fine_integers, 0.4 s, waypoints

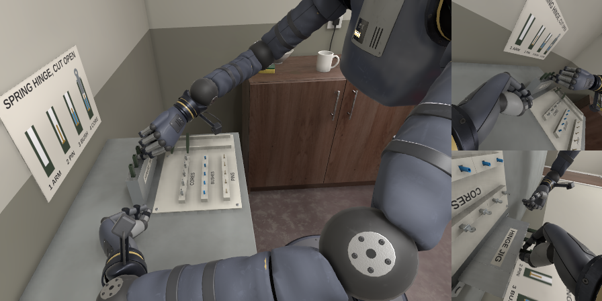R 619 -34 96, 87 -1 -50, 3 100 3, 2, tips 15 35 125, 16 59 126, 7 44 68, -10 41 61, -21 40 55. L 592 139 67, -37 -86 -34, -92 40 0, 0, tips 14 -41 124, 21 -51 125, 4 -49 125, -12 -51 122, -28 -53 110. Base. Camera 436 547 499, -4 -81 -58, -100 7 -3
61881,-3415,9598,460,20917,89,185,1517,3456,12544,1588,5881,12603,676,4402,6804,-987,4115,6070,-2102,4018,5478,59227,13878,6684,10986,-16716,7683,0,1443,-4131,12356,2103,-5114,12538,378,-4940,12473,-1230,-5086,12176,-2763,-5306,10959,0,0,0

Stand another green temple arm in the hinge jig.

59861,-3961,10545,1021,21297,202,887,1518,2976,12442,1568,6322,12506,676,4302,7203,-987,4015,6370,-2102,4018,5678,59210,13878,6695,10986,-16718,7685,0,1458,-4348,12286,2041,-4823,12429,390,-4933,12393,-1229,-5117,12171,-2747,-5354,10959,14,-1,-2
